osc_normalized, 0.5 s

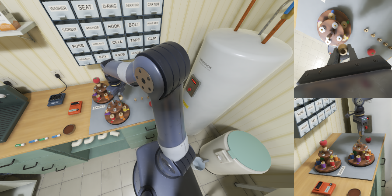R 454 232 202, 0 0 -100, 77 -64 0, 31. Base. Camera 22 145 700, 61 -13 -78, -20 -98 1

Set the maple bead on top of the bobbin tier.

[-0.011, 0.316, 0.051, 0.005, -0.004, -0.046, 0.98, 0.000, 0.000, 0.000]
